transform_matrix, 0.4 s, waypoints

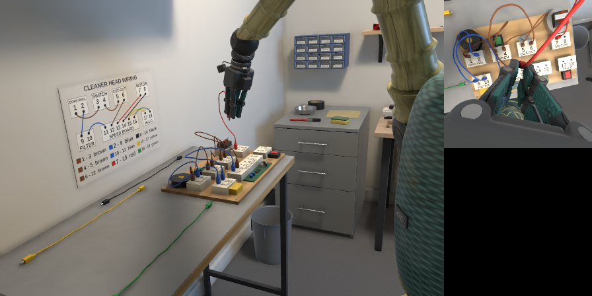R 565 -493 238, 21 -19 -96, -77 -63 -4, 11. Camera 500 701 499, 9 -95 -31, -100 -7 -6
matrix: 0.598 -0.773 0.212 0.565 -0.749 -0.633 -0.195 -0.493 0.285 -0.042 -0.958 0.238; gripper: 0.011

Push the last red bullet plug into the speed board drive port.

matrix: 0.831 -0.485 0.272 0.528 -0.475 -0.873 -0.106 -0.497 0.289 -0.041 -0.956 0.158; gripper: 0.000
